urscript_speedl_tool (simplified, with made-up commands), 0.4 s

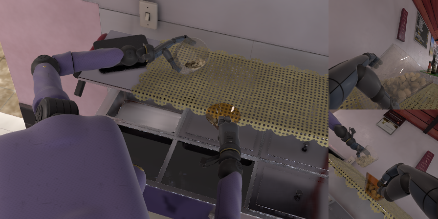R 209 1093 956, 7 64 76, 6 -77 64, 0, tips 17 36 104, 26 49 106, 7 49 106. L 93 1029 1236, 87 43 -25, -46 48 -75, 83, tips 16 14 102, 26 -97 103, 7 -97 103. Camera 2379, 1 73 69, 100 -2 0

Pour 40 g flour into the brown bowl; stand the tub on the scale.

right: speedl(in_tool([0.000, 0.000, 0.000, 0.00, 0.00, 0.00]), a=5)
right: rq_move(253)
right: set_thumb([0.000, 0.000, 0.000])
right: set_index([0.000, 0.000, 0.000])
right: set_middle([0.000, 0.000, 0.000])
left: speedl(in_tool([-0.097, -0.014, -0.139, 0.51, 0.07, -0.42]), a=5)
left: rq_move(5)
left: set_thumb([0.000, 0.000, 0.000])
left: set_index([0.000, 0.000, 0.000])
left: set_middle([0.000, 0.000, 0.000])
